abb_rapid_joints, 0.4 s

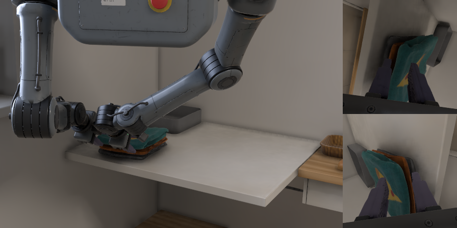R joints 42 -10 -116 64 28 -86 5, 429 124 78, 79 -16 -59, -57 12 -81, 40. L joints -21 -3 11 103 -21 -28 -93, 456 242 80, 79 -16 -59, 58 -12 81, 30. Torso joints 572. Base. Camera -1139 -247 603, 95 15 -26, 16 -99 1
T_ROB_R: MoveAbsJ [42.3,-9.9,-115.8,64.4,28.1,-85.8,5.2], vmax, fine, tool0;
T_ROB_R: g_MoveTo 40.2;
T_ROB_L: MoveAbsJ [-21.3,-3.0,10.8,102.9,-21.4,-27.6,-92.9], vmax, fine, tool0;
T_ROB_L: g_MoveTo 29.6;
Set_torso [571.8];
Set_base [0.0,0.0,0.0];

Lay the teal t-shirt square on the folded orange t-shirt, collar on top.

T_ROB_R: MoveAbsJ [43.6,-6.5,-110.8,74.5,27.3,-90.4,1.4], vmax, fine, tool0;
T_ROB_R: g_MoveTo 56.6;
T_ROB_L: MoveAbsJ [-23.2,-3.5,11.3,111.5,-23.6,-38.1,-89.8], vmax, fine, tool0;
T_ROB_L: g_MoveTo 55.2;
Set_base [0.2,-0.1,0.0];
